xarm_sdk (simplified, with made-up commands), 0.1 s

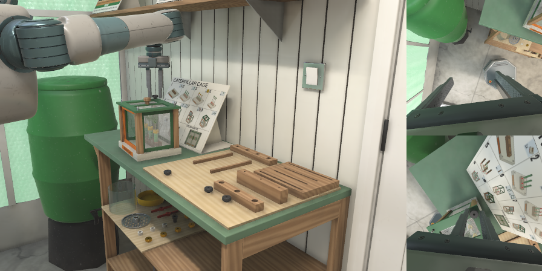R 730 -39 214, -1 0 -100, 47 -88 0, 34. L 397 420 338, 0 0 -100, 0 -100 0, 128. Base. Camera -484 -1012 456, 83 50 -26, 52 -86 0
right.set_servo_cartesian([729.9, -38.8, 213.7, -179.8, 0.2, 28.1])
right.set_gripper_position(224)
left.set_servo_cartesian([396.8, 419.8, 338.3, 180.0, 0.1, 0.0])
left.set_gripper_position(850)
base.move(0.0, 0.0, 0.0)

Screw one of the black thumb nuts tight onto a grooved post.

right.set_servo_cartesian([729.5, -38.5, 213.8, -179.9, 0.3, 28.0])
right.set_gripper_position(0)
left.set_servo_cartesian([396.7, 419.7, 338.4, 180.0, 0.1, 0.0])
